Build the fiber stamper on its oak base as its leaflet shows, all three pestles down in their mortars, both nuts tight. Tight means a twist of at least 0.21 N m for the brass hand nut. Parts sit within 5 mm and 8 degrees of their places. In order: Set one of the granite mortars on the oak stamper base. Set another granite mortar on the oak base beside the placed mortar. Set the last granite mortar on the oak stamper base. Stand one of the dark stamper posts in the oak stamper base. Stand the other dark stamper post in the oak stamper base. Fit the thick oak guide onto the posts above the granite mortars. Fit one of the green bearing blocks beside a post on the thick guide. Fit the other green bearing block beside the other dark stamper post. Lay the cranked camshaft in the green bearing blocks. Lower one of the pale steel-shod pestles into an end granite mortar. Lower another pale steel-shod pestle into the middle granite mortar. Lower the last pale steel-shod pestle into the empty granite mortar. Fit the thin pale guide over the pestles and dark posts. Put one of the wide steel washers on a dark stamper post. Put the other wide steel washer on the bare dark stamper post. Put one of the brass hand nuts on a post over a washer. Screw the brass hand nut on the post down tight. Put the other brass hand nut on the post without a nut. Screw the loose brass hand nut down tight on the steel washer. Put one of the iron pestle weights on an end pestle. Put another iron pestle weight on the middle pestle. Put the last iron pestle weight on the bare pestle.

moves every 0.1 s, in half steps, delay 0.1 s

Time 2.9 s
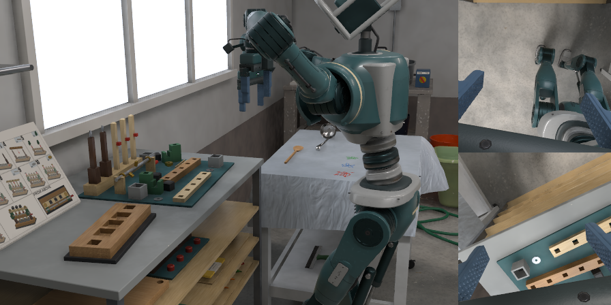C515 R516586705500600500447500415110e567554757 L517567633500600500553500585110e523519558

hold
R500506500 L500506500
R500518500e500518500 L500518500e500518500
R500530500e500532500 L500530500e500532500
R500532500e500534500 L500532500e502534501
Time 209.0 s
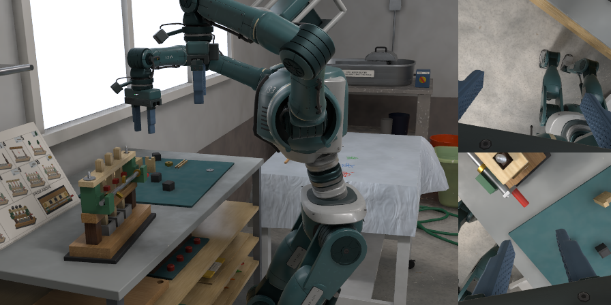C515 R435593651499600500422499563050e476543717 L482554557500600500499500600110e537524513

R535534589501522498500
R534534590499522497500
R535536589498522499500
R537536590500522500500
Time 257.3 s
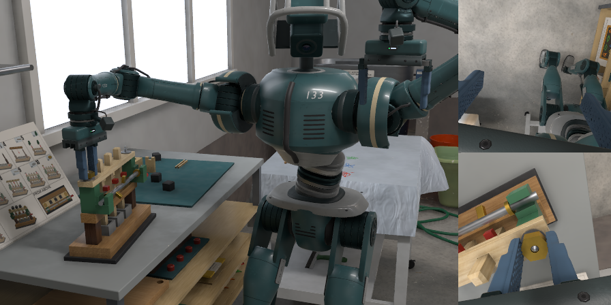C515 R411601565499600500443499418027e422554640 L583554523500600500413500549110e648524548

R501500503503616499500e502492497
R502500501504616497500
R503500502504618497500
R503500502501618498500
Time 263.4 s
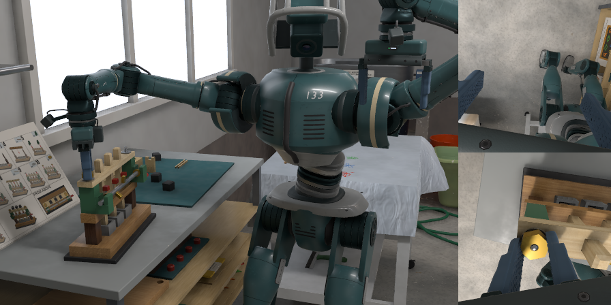C515 R411601566501600500481501598027e423552640 L583554523500600500413500549110e648524548

R500500500502546501500
R500500500500556500500
R499500502500554500500
R499500502501536498500
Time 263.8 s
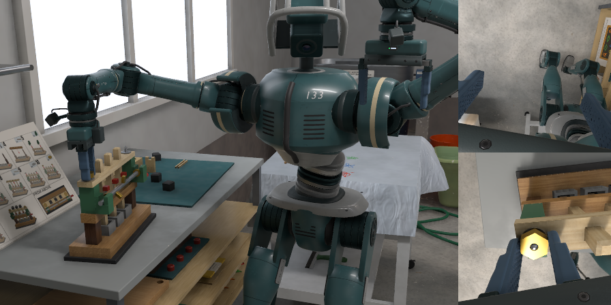C515 R411601566501600500509500600030e423551640 L583554523500600500413500549110e648524548

hold
R499500502500508500500
hold
hold
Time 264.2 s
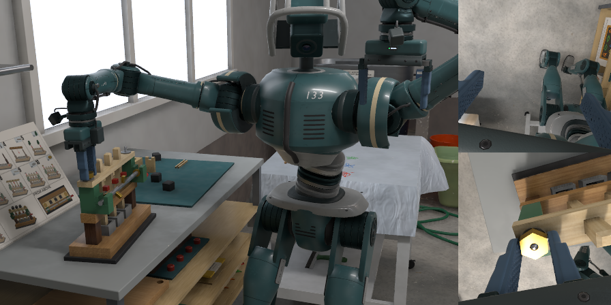C515 R411601566501600500520500598030e423551640 L583554523500600500413500549110e648524548

R499500502500502500514
R499500502500502500511
hold
hold
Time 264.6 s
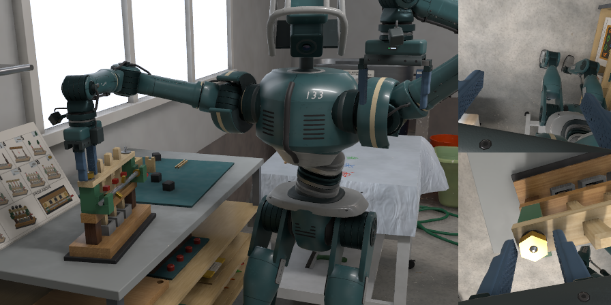C515 R411601566501600500521500598041e423552641 L583553523500600500413500549110e648524548

R501496498
R501476498
R500456500
R500450500
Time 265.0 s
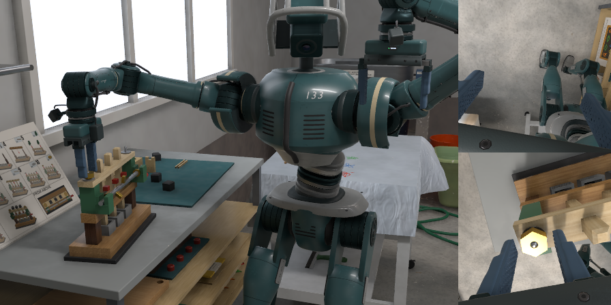C515 R411596566501600500521500598041e423550640 L583554523500600500413500549110e648524548

R500456500
R500472500
hold
hold
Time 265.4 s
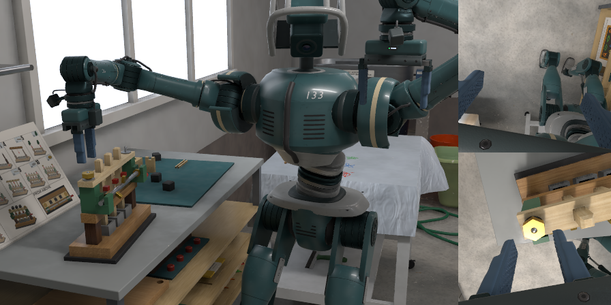C515 R411590566501600500521500598041e423548640 L583554523500600500413500549110e648524548

hold
B497499495
B490497482
B480494464
R500500504 B470492449
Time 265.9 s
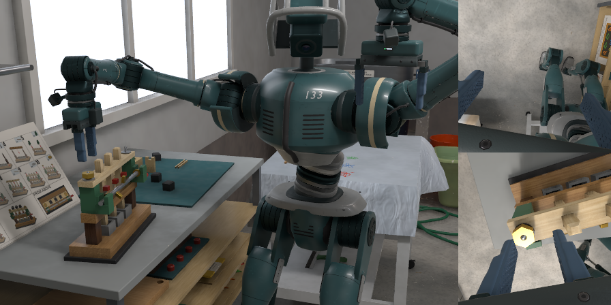C515 R410590573501600500524500597041e424548644 L580554524500600500414500552110e647524548

B465491441
B465491440
B469492447
B477494460
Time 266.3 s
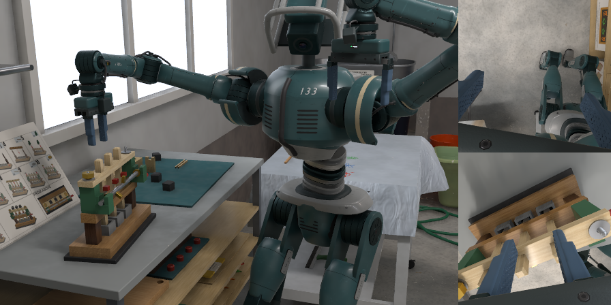C515 R408590618501600499542500591041e436548687 L565553538500600500426500567110e634524548

B487497478
B494498488
B492495483
B483489466
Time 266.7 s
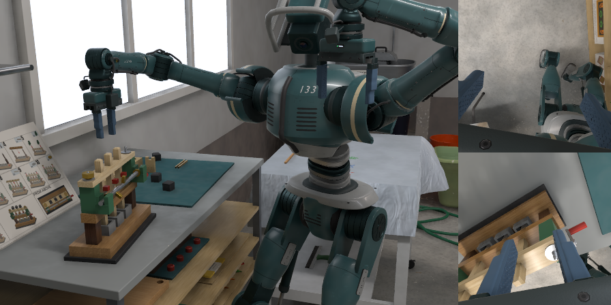C515 R409590629501600499547500588041e440548696 L561554541500600500429500571110e632524548

B474485449
B468482440
B468482440
B472484447
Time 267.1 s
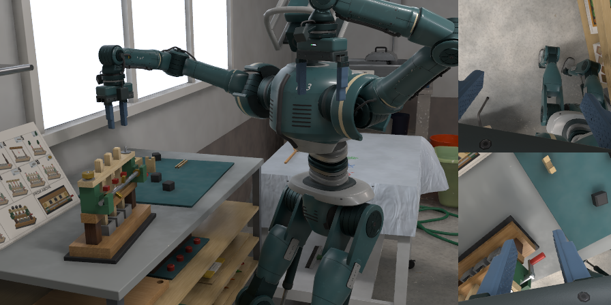C515 R412590671501600499562500579041e456548732 L547553557500600500443500582110e617524552

B480489461
B489494479
hold
hold
